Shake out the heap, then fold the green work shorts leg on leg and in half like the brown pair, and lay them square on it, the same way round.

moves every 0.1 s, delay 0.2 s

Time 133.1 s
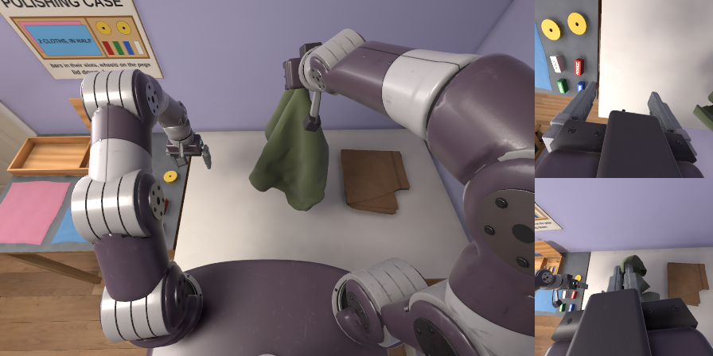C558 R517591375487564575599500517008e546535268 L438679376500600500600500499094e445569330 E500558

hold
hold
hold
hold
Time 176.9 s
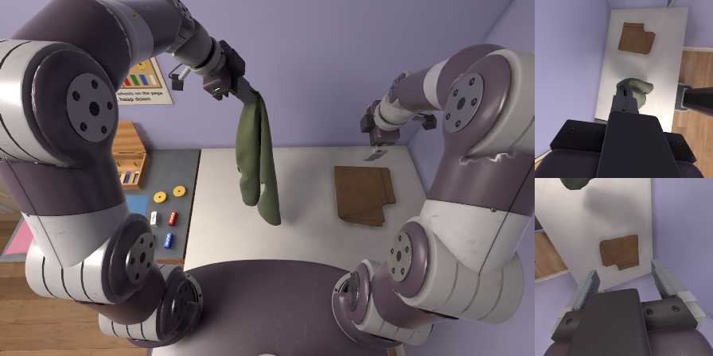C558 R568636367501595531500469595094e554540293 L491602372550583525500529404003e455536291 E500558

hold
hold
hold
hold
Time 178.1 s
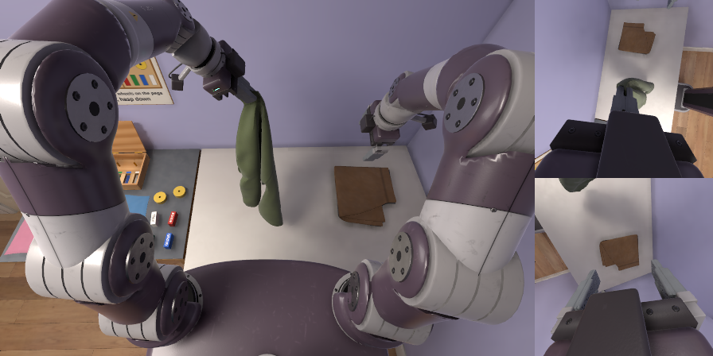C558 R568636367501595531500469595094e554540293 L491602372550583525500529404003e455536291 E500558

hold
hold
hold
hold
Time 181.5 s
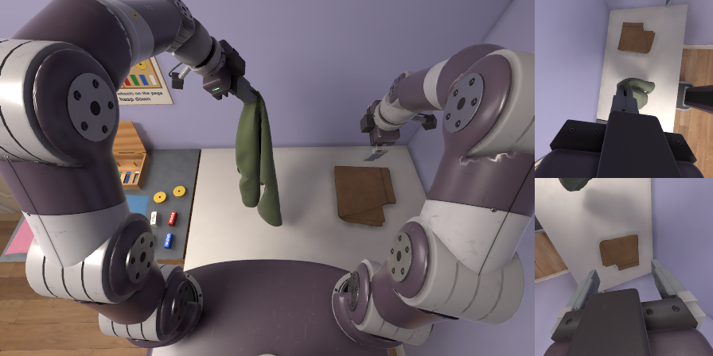C558 R568636367501595531500469595094e554540293 L491602372550583524493531405003e455536292 E500558

L498498499507516504500
L498498499507517504500
L498498499507517505500
L498497499507517505500
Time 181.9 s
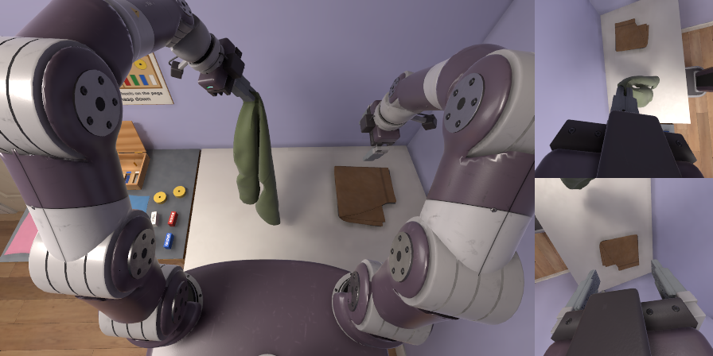C558 R568636367501595531500469595094e554540293 L491602372550584520469539413003e455537294 E500558

L498497499507517504500
L497498500507517504500
L497499500507517504500
L497498500507517505500
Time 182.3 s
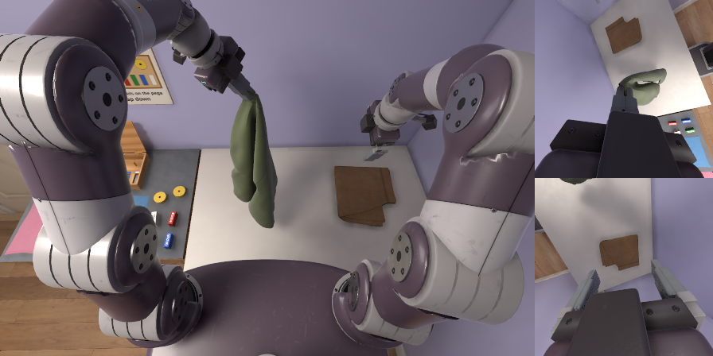C558 R568636367501595531500469595094e554540293 L490602373548586516445544429003e455538296 E500558

L498498499507517505500
L498498499507517504500
L498498499508517503500
L498498499508517502500
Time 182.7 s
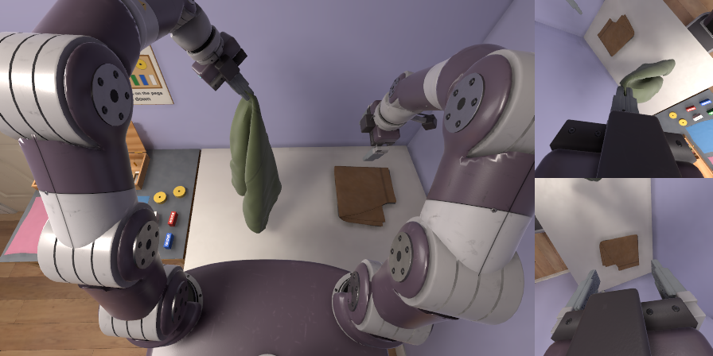C558 R568636367501595531500469595094e554540293 L489602373546588512426545450003e456538298 E500558

L498498499508517502500
L498498500507517502500
L499498500507517502500
L499498500508517501500
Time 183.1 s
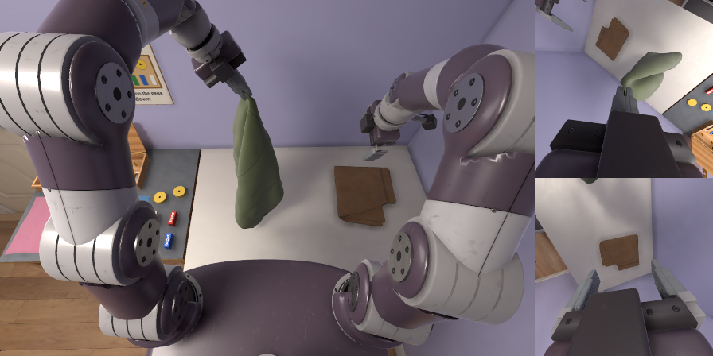C558 R568636367501595531500469595094e554540293 L488601374545588510415547477003e456539300 E500558

L499498499508517501500
L498498499508517502500
L498498499508517502500
L499498500507517502500
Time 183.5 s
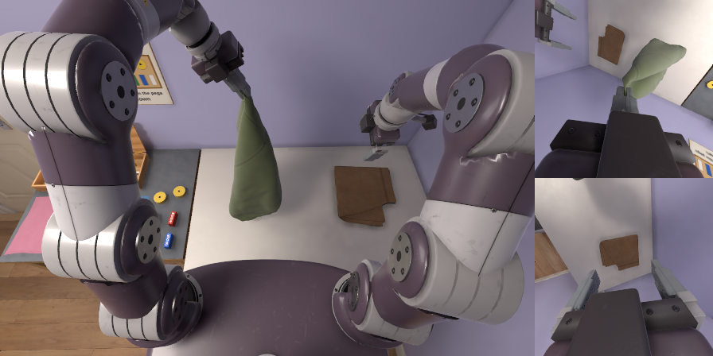C558 R568636367501595531500469595094e554540293 L488601374545589509411545505003e456540301 E500558

L498498500507517502500
L498498500508517502500
L498498499508517501500
L499498499508517501500
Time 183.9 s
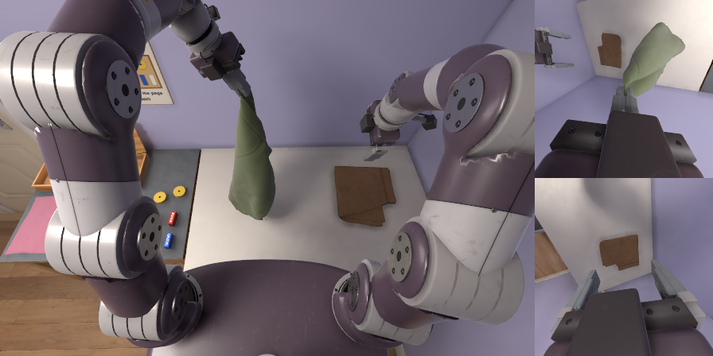C558 R568636367501595531500469595094e554540293 L487601375545589507415540533003e456541302 E500558

L498498499508517502500
L498498499507517502500
L499498500507517502500
L499498500507516502500
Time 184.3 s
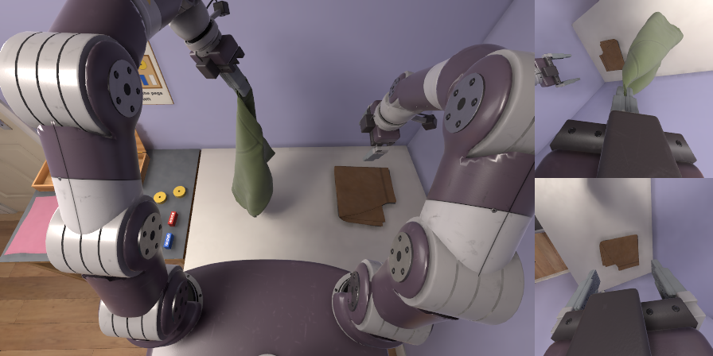C558 R568636367501595531500469595094e554540293 L487601375544590505426533558003e456541303 E500558

L499499499505510501500
hold
L499498498
hold
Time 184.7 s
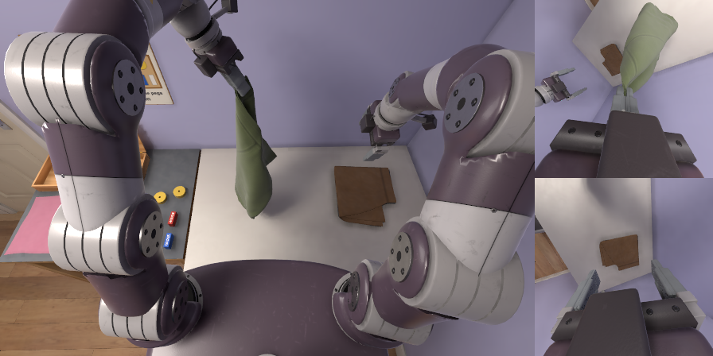C558 R568636367501595531500469595094e554540293 L487601375543590505435527571003e456541304 E500558

hold
hold
hold
L499499498
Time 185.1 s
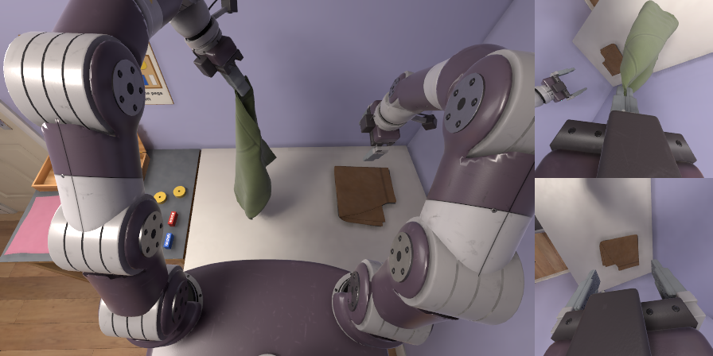C558 R568636367501595531500469595094e554540293 L487601375543590505435527571003e456542304 E500558

L499499498
hold
hold
L499498499503508501500
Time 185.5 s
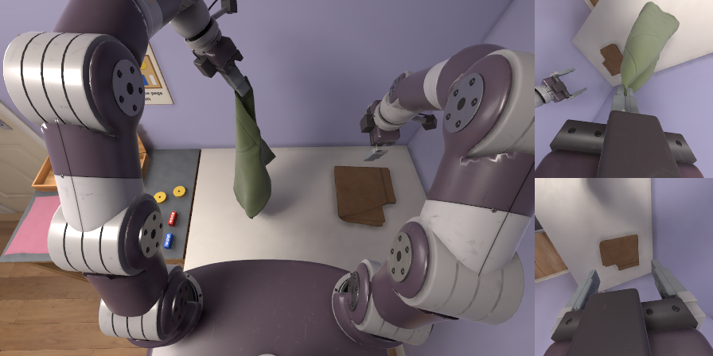C558 R568636367501595531500469595094e554540293 L487601375543590505435527571003e456542304 E500558

L498498500506515501500
L498498500508518501500
L498498500508518502500
L498498500508517502500
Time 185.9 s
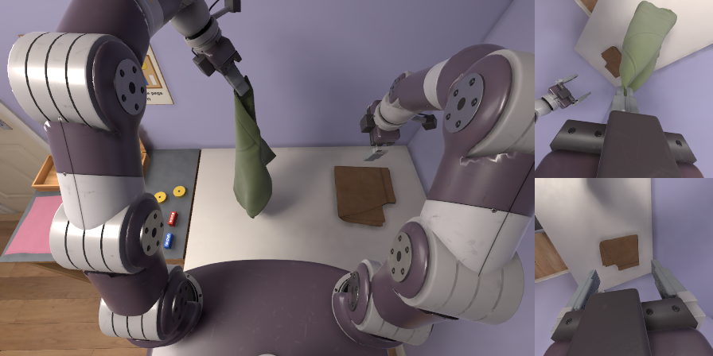C558 R568636367501595531500469595094e554540293 L486601376542591504449521583003e456542305 E500558

L499498499508517502500
L499499499507517501500
L498498499507517501500
L498498500507518500500
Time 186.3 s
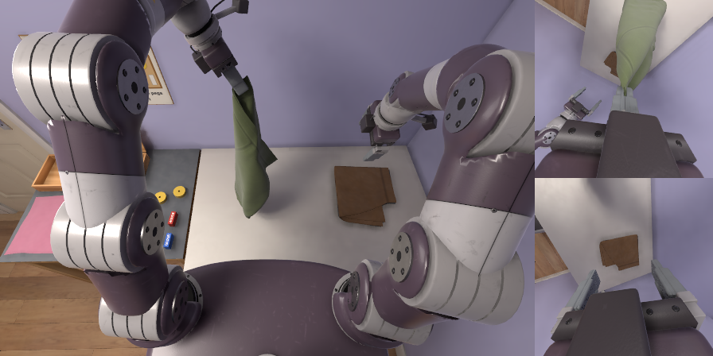C558 R568636367501595531500469595094e554540293 L486601376540591503472509596003e456543306 E500558

L498498500507518500500
L498499500508517500500
L499499500508517501500
L499498499507518501500
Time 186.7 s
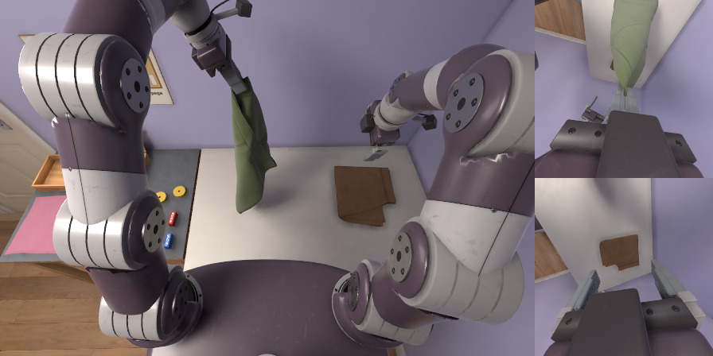C558 R568636367501595531500469595094e554540293 L485601377541591502498498600003e456543307 E500558

L498498499507518500500
L498498500507517500500
L498499500508517501500
L499499500508518501500
